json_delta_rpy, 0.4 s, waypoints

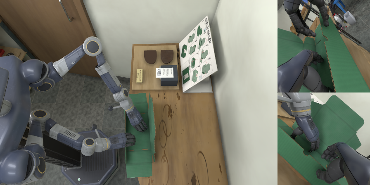R 443 -62 928, 39 7 -92, 90 17 40, 38, tips 16 22 124, 21 72 125, 4 78 124, -12 80 122, -28 82 109. L 519 44 875, 35 2 -94, -16 99 -4, 85, tips 10 5 123, 17 -94 126, 4 -96 125, -12 -97 122, -28 -97 106. Base. Camera 564 -340 2022, -2 46 -89, 99 -11 -8

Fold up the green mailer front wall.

{"right": {"position": {"x": 24.4, "y": 0.3, "z": -3.1}, "rotation": {"roll": 0.0, "pitch": 1.2, "yaw": 0.0}, "grip": 0.49, "thumb": {"thumb_x": -2.0, "thumb_y": -7.2, "thumb_z": 0.6}, "index": {"index_x": 0.0, "index_y": 3.8, "index_z": 0.9}, "middle": {"middle_x": 0.0, "middle_y": -0.9, "middle_z": 0.5}, "ring": {"ring_x": -1.0, "ring_y": -2.9, "ring_z": 0.0}, "little": {"little_x": 0.0, "little_y": -3.8, "little_z": 0.0}}, "left": {"position": {"x": 0.0, "y": 3.7, "z": -16.9}, "rotation": {"roll": 0.4, "pitch": 0.8, "yaw": -0.5}, "grip": 0.87, "thumb": {"thumb_x": 4.6, "thumb_y": -3.7, "thumb_z": 0.9}, "index": {"index_x": 4.3, "index_y": -1.9, "index_z": 0.2}, "middle": {"middle_x": 0.1, "middle_y": 0.3, "middle_z": 0.0}, "ring": {"ring_x": 0.0, "ring_y": 0.2, "ring_z": 0.0}, "little": {"little_x": 0.5, "little_y": -0.1, "little_z": -0.1}}, "base": {"forward": 0.1, "left": 0.0, "turn_left": 0.0}}
